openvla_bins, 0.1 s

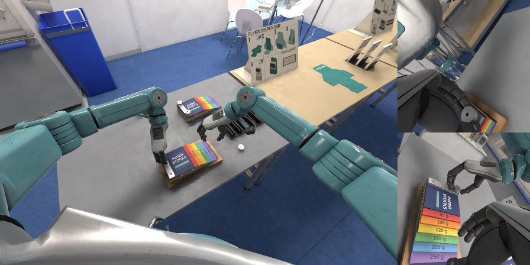R 51 21 638, 0 61 79, -100 -7 5, 39, tips 15 20 124, 21 74 126, 4 74 125. L -142 89 633, 0 61 79, -18 -78 60, 28, tips 17 -25 124, 21 -68 125, 4 -68 125. Base. Camera 637, 0 -61 -79

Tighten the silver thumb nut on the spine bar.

128 128 128 128 128 128 105 128 128 128 128 128 128 128 128 128 128 128 128 128 103 96 75 128 128 128 128 128 128 128 128 128 128 128 128
